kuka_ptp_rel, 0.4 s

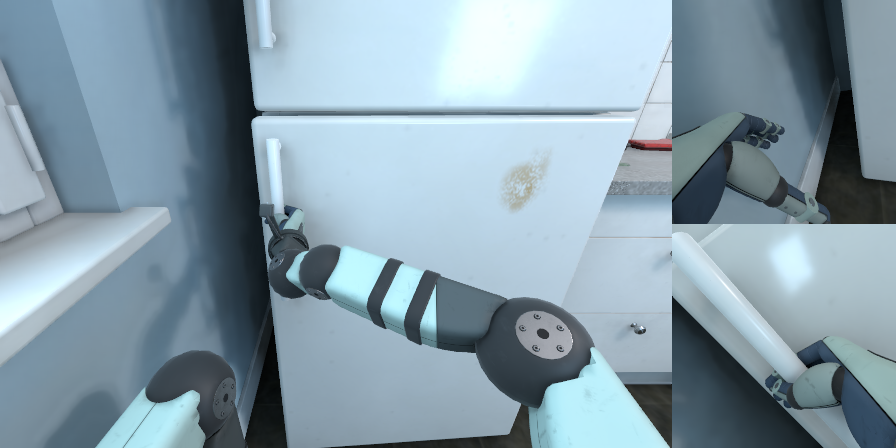R joints 115 -2 75 66 27 45 43, 691 137 905, 64 77 4, 77 -64 0, 0, tips 13 41 102, 19 40 104, 4 37 103, -11 38 102. L joints 101 -10 13 120 65 58 105, 469 199 443, 47 -26 -84, -69 -70 -17, 81, tips 13 11 103, 18 -89 104, 4 -90 105, -10 -90 102. Torso joints 366. Base. Head 0 25. Camera 145 3 1133, 91 0 -42, 0 -100 0

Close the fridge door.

R: PTP_REL {A1 0.11, A2 0.14, A3 0.06, A4 0.28, A5 0.07, A6 0.13, A7 0.06}
R: SET_thumb({thumb_x 1.4, thumb_y -0.4, thumb_z -0.1})
R: SET_index({index_x 0.0, index_y 2.0, index_z 1.0})
L: PTP_REL {A1 -0.01, A2 -0.06, A3 0.08, A4 0.11, A5 0.42, A6 -0.01, A7 0.40}
SET_base({forward 9.6, left 1.6, turn_left -0.01})
